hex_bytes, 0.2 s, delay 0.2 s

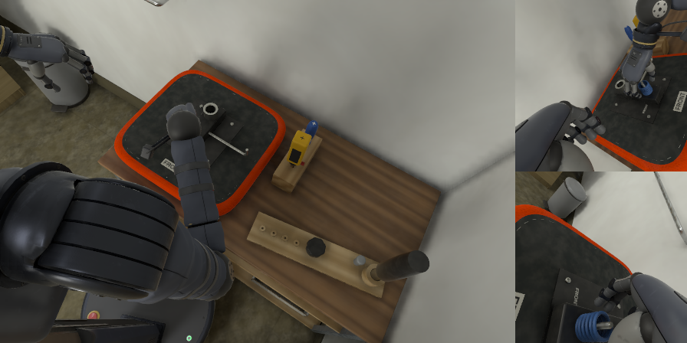R -151 770 479, 21 97 14, -55 0 83, 54, tips 15 12 124, 24 81 126, 7 81 125, -10 41 65, -22 39 59. L -403 602 505, 10 99 4, -92 10 -37, 61, tips 15 -9 125, 21 -85 126, 4 -85 125, -12 -86 122, -27 -88 109. Base. Camera 902, 5 90 43, 100 -6 0

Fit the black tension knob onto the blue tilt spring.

7556F96B47F982F8014AA7FF7D380080082B80080082D8008008008008008008008008008008008008005CD800800800800800800800800800800800800800800800800800800
